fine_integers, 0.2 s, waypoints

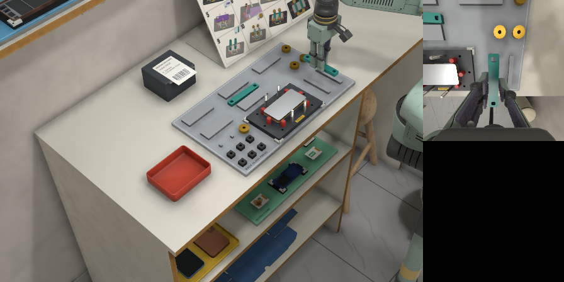R 621 -164 953, 0 0 -100, -1 -100 0, 19. Base. Camera -126 984 2080, 50 -46 -73, -72 -69 -5
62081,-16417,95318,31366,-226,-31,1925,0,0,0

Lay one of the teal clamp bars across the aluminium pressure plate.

62203,-11385,96018,31379,-233,-27,1337,0,-2,-2
